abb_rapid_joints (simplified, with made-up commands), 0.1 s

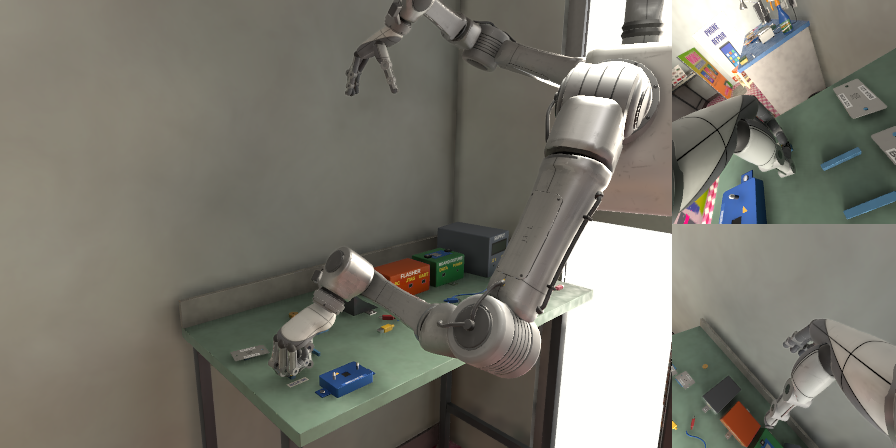R joints 102 39 -56 86 -109 99 -115, 619 10 563, 0 0 -100, 100 0 0, 104, tips 9 -10 133, 25 112 135, 7 113 135, -11 113 131. L joints 9 31 -26 97 -8 -94 104, 550 426 10, 10 1 -99, -26 -97 -4, 0, tips 18 -39 122, 19 -62 123, 7 -47 77, -11 -43 69. Torso joints 852. Camera -36 1087 522, 57 -79 -23, -82 -58 -2
T_ROB_R: MoveAbsJ [102.2,39.3,-55.8,86.4,-108.8,99.1,-115.4], v10, fine, tool0;
T_ROB_R: g_MoveTo 103.7;
T_ROB_R: Set_thumb [8.8,-9.9,133.1];
T_ROB_R: Set_index [24.9,112.2,134.9];
T_ROB_R: Set_middle [6.5,112.7,135.3];
T_ROB_R: Set_ring [-11.4,113.1,131.4];
T_ROB_L: MoveAbsJ [8.9,30.9,-26.3,96.6,-8.0,-94.2,103.7], v10, fine, tool0;
T_ROB_L: g_MoveTo 0.0;
T_ROB_L: Set_thumb [17.8,-39.1,121.6];
T_ROB_L: Set_index [19.4,-62.1,122.7];
T_ROB_L: Set_middle [6.7,-47.1,77.0];
T_ROB_L: Set_ring [-10.7,-43.4,68.8];
Set_torso [852.0];

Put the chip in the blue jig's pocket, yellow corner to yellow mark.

T_ROB_L: MoveAbsJ [9.0,31.0,-25.9,97.6,-7.8,-95.2,103.2], v40, fine, tool0;
T_ROB_L: Set_thumb [17.6,-41.9,120.5];
T_ROB_L: Set_index [19.8,-59.9,121.4];
T_ROB_L: Set_middle [6.7,-47.1,74.0];
T_ROB_L: Set_ring [-10.7,-43.4,65.8];
